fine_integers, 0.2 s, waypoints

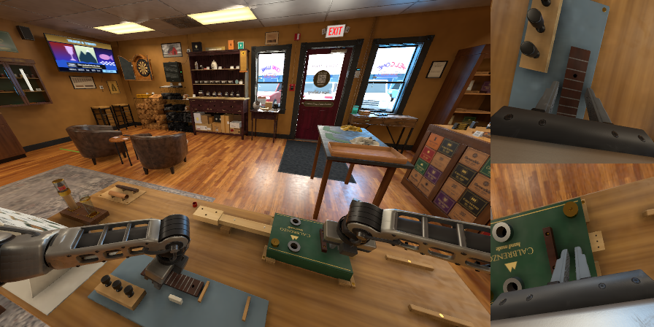R 519 -200 62, 41 -6 -91, -13 -99 0, 12. L 365 291 24, 4 36 -93, 99 -12 0, 49. Base. Camera 129 17 515, 88 16 -44, 18 -98 0
51894,-20029,6186,30334,-1989,6608,1163,36461,29075,2426,-21475,-19055,-4000,4858,0,0,0

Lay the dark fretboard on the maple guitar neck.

51941,-20035,5753,30349,-1995,6562,1172,36554,29093,2243,-21484,-19053,-3992,4858,-8,0,-1
